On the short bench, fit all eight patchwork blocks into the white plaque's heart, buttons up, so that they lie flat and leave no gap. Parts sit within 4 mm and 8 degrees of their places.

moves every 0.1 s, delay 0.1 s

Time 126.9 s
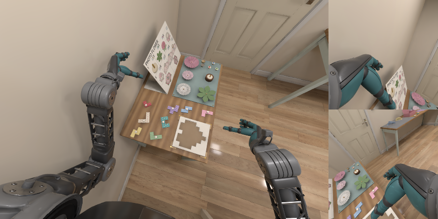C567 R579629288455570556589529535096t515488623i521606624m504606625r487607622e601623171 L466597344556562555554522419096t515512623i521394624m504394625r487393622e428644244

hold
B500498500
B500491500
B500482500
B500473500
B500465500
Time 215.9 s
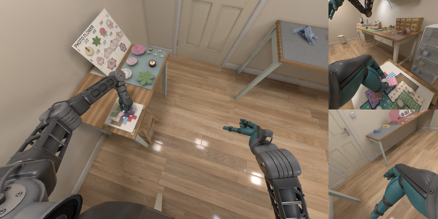C567 R577633288455570556589529535096t515488623i521606624m504606625r487607622e600628171 L428685324466586461426501567003t516466624i516441626m507456568r490458560e396612287

L492500487500519500500
L493500487500519500500e493493501
L492500487499519501500e492489502
L492500487500519501500e491488503
L492500486500519500500e490490501
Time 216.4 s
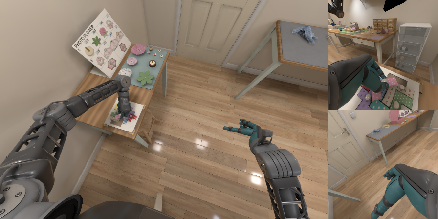C567 R577633288455570556589529535096t515488623i521606624m504606625r487607622e599628171 L423685318455586475453501588003t516466624i516441626m507456568r490458560e392610286

L492499486500519500500
L492500487499519500500e491492499
L492500487499519500500e492490501
L491500487500518500500e491491499
L492500487500518500500
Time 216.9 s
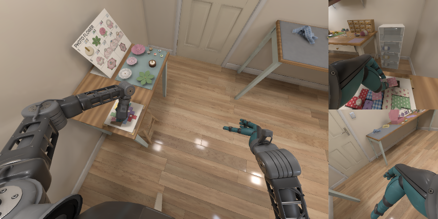C567 R577633288455570556589529535096t515488623i521606624m504606625r487607622e599628171 L419685311449586492487501599003t516466624i516441626m507456568r490458560e387605286

L492501487500517500500
L494505490500513500500
L495509493499509500500
L498509497499505500500
L500507499500502500500
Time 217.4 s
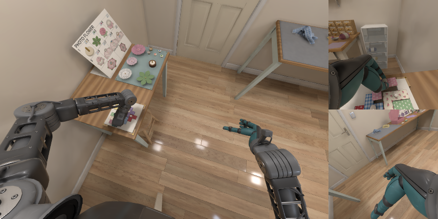C567 R577633288455570556589529535096t515488623i521606624m504606625r487607622e599628171 L415687306449586506513502599003t516466624i516441626m507456568r490458560e384604284

L500504500
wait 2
L500500500
L500501500
L499503501501501500500
L498505502502502499500
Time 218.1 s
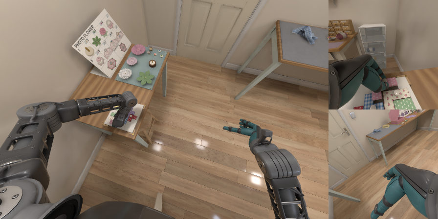C567 R577633288455570556589529535096t515488623i521606624m504606625r487607622e599628171 L415689306449586506515502599003t516466624i516441626m507456568r490458560e384605284

L498506502501502499500
L499505501
L501505500
L500504500
L500504500
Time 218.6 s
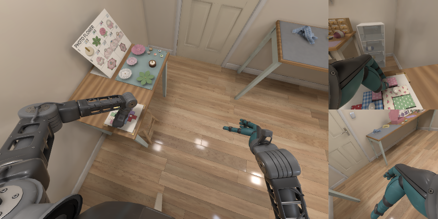C567 R577633288455570556589529535096t515488623i521606624m504606625r487607622e599628171 L414692306450586509517500598003t516466624i516441626m507456568r490458560e385605284

L500503500
L500504500
L500504500
L500503500
Li501507498m500500499
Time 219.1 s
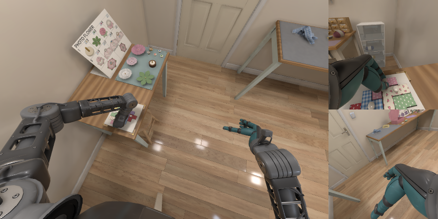C567 R577633288455570556589529535096t515488623i521606624m504606625r487607622e599628171 L414693307450586509517500598002t516466624i516440626m507456568r490458560e386606284

Li501508498r500500499
Lt499494498m500499498
Lt499495499i501506499
Lt500498500i500502500m500500501
L499501499t500501500i500499500m500501501r500500501
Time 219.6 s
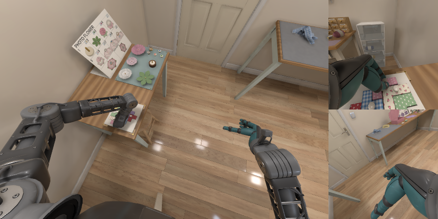C567 R577633288455570556589529535096t515488623i521606624m504606625r487607622e599628171 L414693307450586509517500598003t517465624i516440626m507456566r490458559e386606284

L499500499t500504500i500497499
L499499500t500506500i500495499
L500498500
Lm500500501
Lt499501500m500500502r500501503
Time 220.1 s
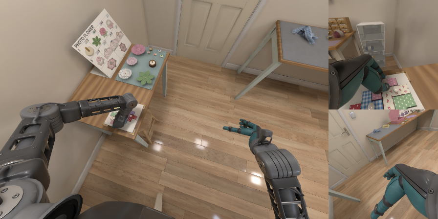C567 R577633288455570556589529535096t515488623i521606624m504606625r487607622e599628171 L414693306450586509517500598010t517471624i516435626m507456567r490458560e385606284

Lm499499504r500501504
Li500501500r500501504
Lt499500500m500499503r500500503
L500499500i499501500m500500502r500500502
L500497500m500500502
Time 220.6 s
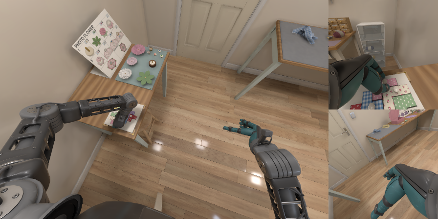C567 R577633288455570556589529535096t515488623i521606624m504606625r487607622e599628171 L414693306450586509517500598012t516471624i516434626m506456571r490460565e385606284

L500493501t500506500i500494500
L501487501t500518500i500483500m500500502
L503482502t500519500i500481500
L508479505m500501501
L514477509e506489511
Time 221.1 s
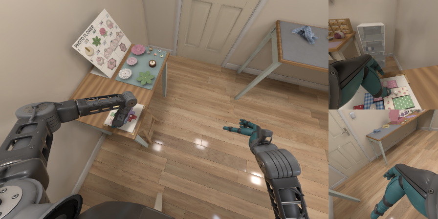C567 R577633288455570556589529535096t515488623i521606624m504606625r487607622e599628171 L415688307450586509517500598033t515486625i515420626m506456574r490459566e384604284

L520474513e511484517
L522472515e514481519
L523471515e516479519
L523471515e517476519
L521473514e517477517
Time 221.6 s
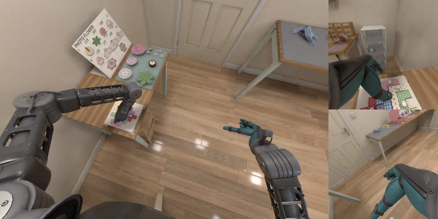C567 R577633288455570556589529535096t515488623i521606624m504606625r487607622e600628171 L425674313450586509517500598041t515492624i515414626m506457574r490459566e389595292

L518476511e515479514
L513483508e512484510
L508490505e507489506
L503496502
hold
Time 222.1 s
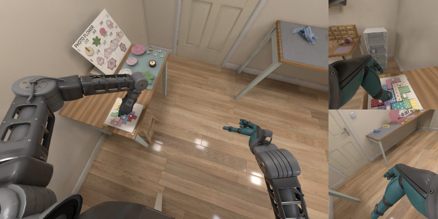C567 R577633288455570556589529535096t515488623i521606624m504606625r487607622e599628171 L433663319450586509517500599041t515492624i515414626m506457574r490459566e396586299

hold
L500500500
hold
hold
hold
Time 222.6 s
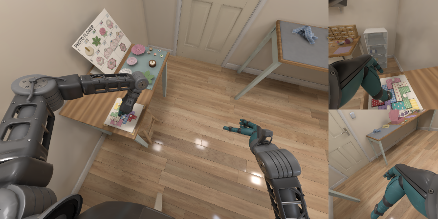C567 R577633288455570556589529535096t515488623i521606624m504606625r487607622e600628171 L433662319449586509517500599041t515492624i515414626m506457574r490459566e396585299

hold
hold
hold
hold
hold
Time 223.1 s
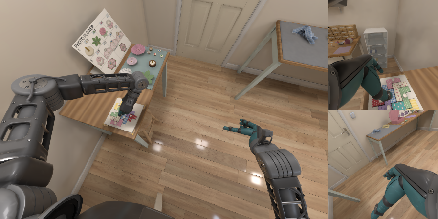C567 R577633288455570556589529535096t515488623i521606624m504606625r487607622e600628171 L433662319449586509517500599041t515492624i515414626m506457574r490459566e396585299

done
